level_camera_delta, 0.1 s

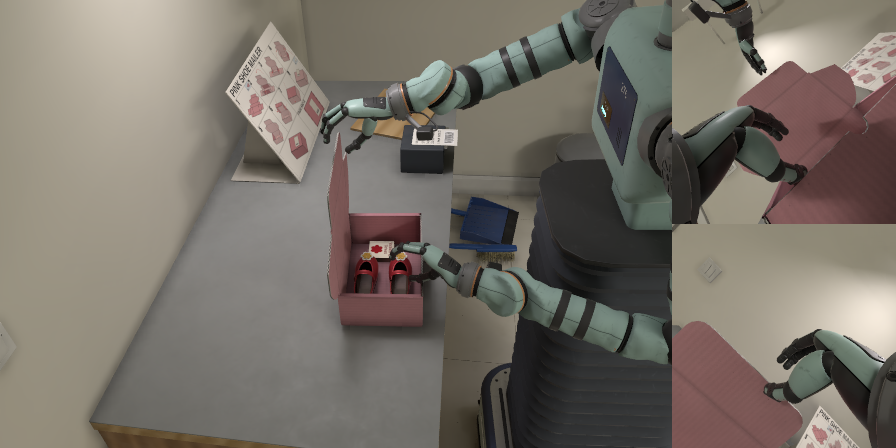R -45 597 936, -57 82 1, -82 -57 2, 32, tips 13 17 104, 18 61 105, 3 62 105. L 64 823 838, -75 56 36, 50 83 -24, 49, tips 13 -9 105, 17 -71 106, 4 -71 105. Base. Camera 937, -5 64 76, 100 8 0

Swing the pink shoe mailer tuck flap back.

R500506500500500500495t500505500i500496500m500495500 L500500500500500500502t501503500m500500500
